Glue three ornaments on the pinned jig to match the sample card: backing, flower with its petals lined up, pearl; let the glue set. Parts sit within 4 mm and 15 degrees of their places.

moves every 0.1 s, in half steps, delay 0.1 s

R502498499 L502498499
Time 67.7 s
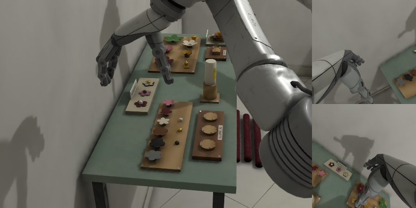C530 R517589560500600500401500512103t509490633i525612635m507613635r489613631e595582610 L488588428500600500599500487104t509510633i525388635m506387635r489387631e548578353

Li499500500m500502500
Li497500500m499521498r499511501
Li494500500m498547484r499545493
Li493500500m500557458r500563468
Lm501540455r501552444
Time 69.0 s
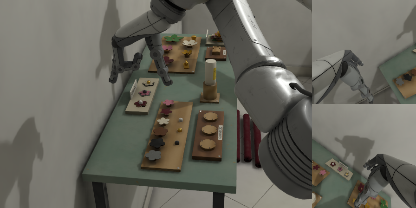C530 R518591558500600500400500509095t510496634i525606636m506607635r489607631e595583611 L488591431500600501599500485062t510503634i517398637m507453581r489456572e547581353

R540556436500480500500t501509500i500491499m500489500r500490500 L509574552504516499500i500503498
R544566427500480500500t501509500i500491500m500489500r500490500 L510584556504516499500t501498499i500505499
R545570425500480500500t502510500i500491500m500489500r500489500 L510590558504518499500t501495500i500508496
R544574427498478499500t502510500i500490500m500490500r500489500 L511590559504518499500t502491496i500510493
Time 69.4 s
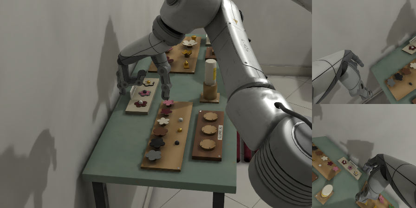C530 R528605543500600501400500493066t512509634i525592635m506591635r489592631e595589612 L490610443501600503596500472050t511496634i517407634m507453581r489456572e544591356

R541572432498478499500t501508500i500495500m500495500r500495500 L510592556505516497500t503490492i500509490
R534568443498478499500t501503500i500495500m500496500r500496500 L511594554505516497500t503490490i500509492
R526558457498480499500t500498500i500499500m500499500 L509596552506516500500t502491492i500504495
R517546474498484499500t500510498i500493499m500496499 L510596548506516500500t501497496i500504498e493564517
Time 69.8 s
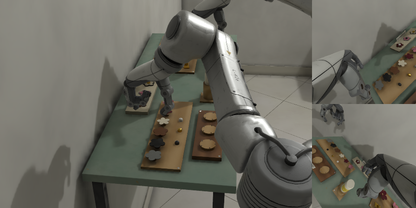C530 R534618532500600500402500479053t513516634i525585635m506585635r489586631e593596612 L492627454504600505592499462032t514483625i517418624m507453581r489456572e541604360

R509528488500490500500t500501500i500499500m500499500 L508592541504516499500
Rt500507500i500496500m500497500 L506584533504518499500t500500499i500502500
R501500498500498500500t499497501i500502501m500501501 L505570520504516499500t500498500
Rm500501500 L504552509504514499500t501496500
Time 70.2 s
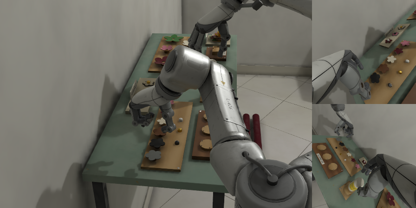C530 R535623530500600500404500473045t514521634i525582635m506582635r489585631e594598612 L493645462505600508587499451028t514481622i517421623m507453581r489456572e540615362

R502498499 L503530503t500497500i500504499m500500499
L502512501502504501500t501489498i502512496m500500497r500500497
Lt500499500i500499500m500500499r500501500
Li499495502m500500501
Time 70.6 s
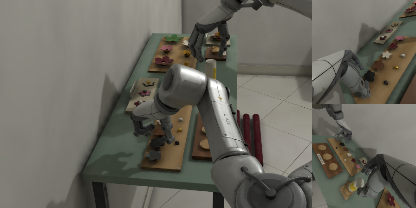C530 R535623529500600500404500473050t513518634i525584636m506584635r489585631e594598612 L493651463506599509584500446017t516473621i518428621m507453578r489456570e541618362

Lr500500501
hold
L502496499
R502496499 L503494497
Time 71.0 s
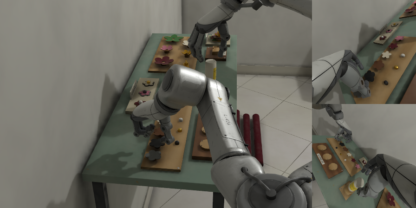C530 R535623529500600500404500473050t513518634i525584636m506584635r489585631e594598612 L493651463506599509584500446024t515477622i517421624m507453580r489457571e541618362

hold
hold
hold
L501514502
L503526505
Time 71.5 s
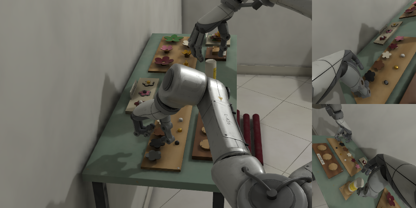C530 R535623529500600500404500473050t513518634i525584636m506584635r489585631e594598612 L493652463506599509584500446024t515477622i517421624m507453580r489457571e542618362

L503530503
L502522501
hold
hold
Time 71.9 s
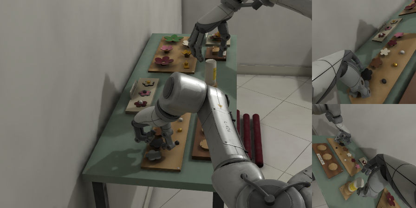C530 R535623529500600500404500473050t513518634i525584636m506584635r489585631e594598612 L493657464506599509584500446024t515477622i517421624m507453580r489457571e542622362

hold
Lt501496500i501504500
Lt501495500i501505500
Lt501495500i501505500
Lt501495500i501505500
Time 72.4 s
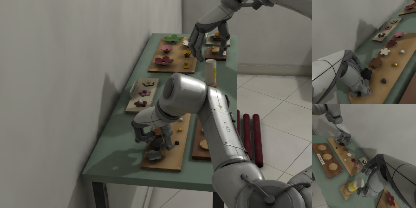C530 R535623529500600500404500473050t513518634i525584636m506584635r489585631e594598612 L493656464506599509584500446017t516473622i518426624m507453580r489457571e542621362

Lt501496500i500505500
Lt500499500i500501500
Lt500497499i500503498m500500498r500500499
Lt500496499i500505498m500500496r500500497
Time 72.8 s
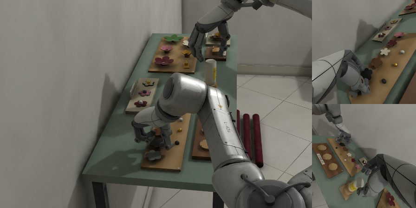C530 R535623529500600500404500473050t513518634i525584636m506584635r489585631e594598612 L493656464506599509584500446015t516471622i518428624m507453580r489456571e542621362

L502496499t500495499
L502488499500502500500t500497499i500503499m500500497r500500497
L509478506499508502500m500500497r500500497
L524470519497516503500t500498500m500500497r500499497
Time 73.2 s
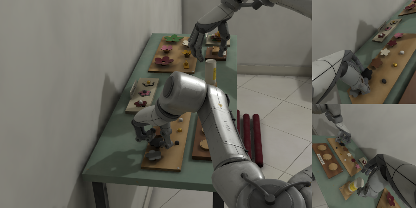C530 R535623529500600500404500473050t513518634i525584636m506584635r489585631e594598612 L493654464506599509583500444013t516470622i518429623m507453575r489456567e542620362

R502498499 L546468537497522505500
L567472553497524505500
L580480564495524505500e477488541
L584488567495524505500
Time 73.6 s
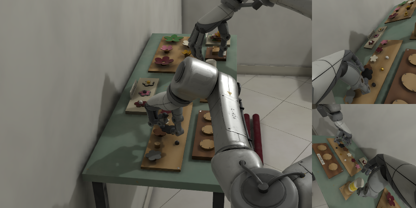C530 R535623529500600500404500473050t513518634i525584636m506584635r489585631e594598612 L505649474503600505573501432013t516470622i518430623m507453573r489455565e538617368

L584492567495524505500t500497499
L586498568497524503500t500496499i501503500
L580502564497524503500t500496499m500500499
L574506557497524505500t500495499i501504499m500499498r500499499
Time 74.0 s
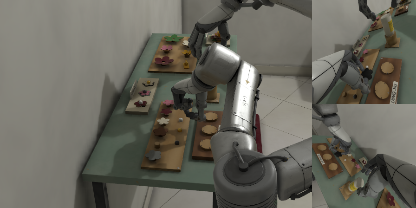C530 R535623529500600500404500473050t513518634i525584636m506584635r489585631e594598612 L524649490499600501559501419012t516470622i518429624m507453573r489455565e533618380

L559512544495522505500t500495498i501505498m500499498r500499498
L542516530497520503500t500497499i500504499
L523514516498514501500t500497499i500503499m500500501r500501500
L509506504500508500500t500497499r500501501
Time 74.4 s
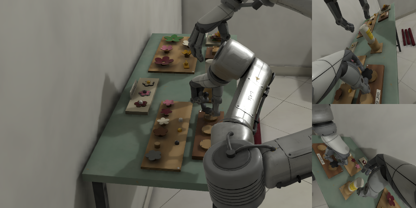C530 R535623530500600500404500473050t513518634i525584636m506584635r489585631e594598612 L531652495497600498549500413013t516470622i518429624m507452571r489455563e531619387

Lt500497499m500501502
L501498498t500497499r500500501
hold
L501502498500502500500
L501510498500508500500
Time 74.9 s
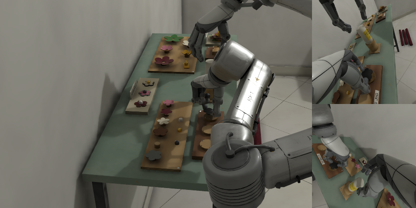C530 R535623529500600500404500473050t513518634i525584636m506584635r489585631e594598612 L531652496497600499548500412012t516470622i518429624m507453573r489455565e531619387

L501514498502508501500
L501512496502506501500
L501506496500502500500
L502502499
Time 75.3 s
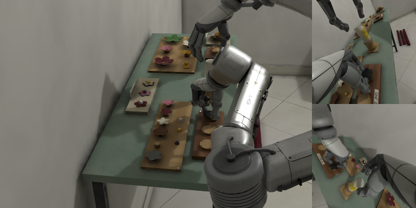C530 R535623529500600500404500473050t513518634i525584636m506584635r489585631e594598612 L531655495497600499543501410012t516470622i518429624m507453573r489455565e532621386

hold
hold
hold
Lt500498500i500502500
Lt500501500i500501500
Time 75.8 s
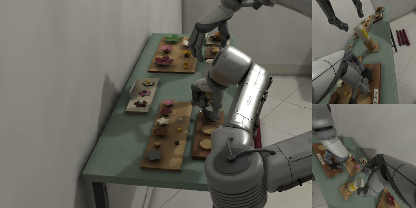C530 R535623529500600500404500473050t513518634i525584636m506584635r489585631e594598612 L531655495497600499544500410013t516470622i518430623m507453573r489455565e532621386

Li500499500
Lt500501500
Lt500501500i500498500
Lt500502500i500497500
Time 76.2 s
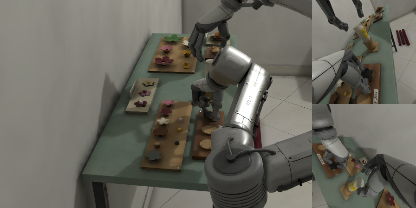C530 R535623529500600500404500473050t513518634i525584636m506584635r489585631e594598612 L531655495497600499544500410014t516471622i518429623m507453573r489455565e532621386

Lt499506500i499493500
Li499491500m500500503r500501503
Lt499506500i499495500m500500505r500501505
Lt500502500m500500505r500501505
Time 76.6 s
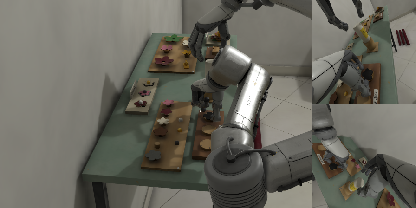C530 R535623529500600500404500473050t513518634i525584636m506584635r489585631e594598612 L531655495497600499544500410024t515477622i517421623m507453576r489456568e532621386

L502492499m500500504
L502482499r500500502
L489474493501502498500
L470468482503506495500
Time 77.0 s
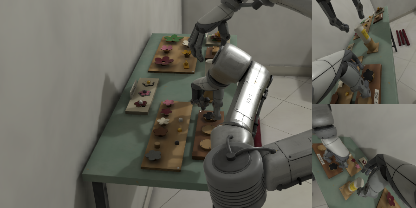C530 R535623530500600500404500473050t513518634i525584636m506584635r489585631e594598612 L530652495498600499543500410024t515478622i517421623m507453580r489457571e532619386

L444468469504508493500
L420476458504508493500
L405486452502506492500
L402494449504506493500
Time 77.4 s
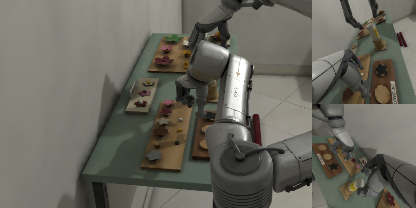C530 R535623529500600500404500473050t513518634i525584636m506584635r489585631e594598612 L513648487504600501537500407024t515478622i517421623m507453580r489457571e533613377

L407500453504508493500
L416506457504508493500
L434510466502506494500
L455514474501506496500
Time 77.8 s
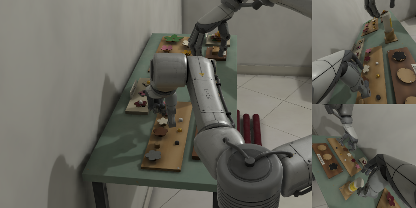C530 R535623529500600500404500473050t513518634i525584636m506584635r489585631e594598612 L498649479509600503533500406024t515478622i517421623m507453580r489457571e535612373

L475512485501504498500
L489504493
L499500498500500500500
L502498499
